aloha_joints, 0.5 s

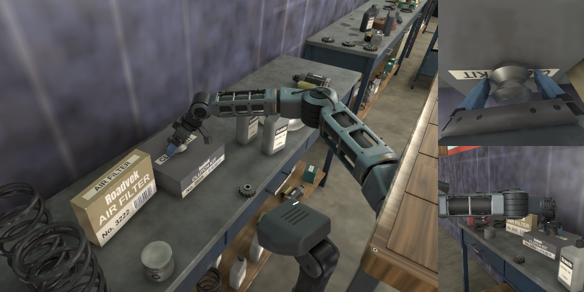R joints 46 94 -99 76 89 -51 14, 1054 -96 98, 50 15 -85, -29 96 0, 94. Torso joints 431. Camera 397 501 759, 48 -63 -61, -80 -60 0
[0.809, 1.643, -1.731, 1.320, 1.549, -0.897, 0.252, 1.00, 0.431]

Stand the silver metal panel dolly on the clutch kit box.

[0.887, 1.710, -1.697, 1.437, 1.578, -0.933, 0.289, 1.00, 0.435]
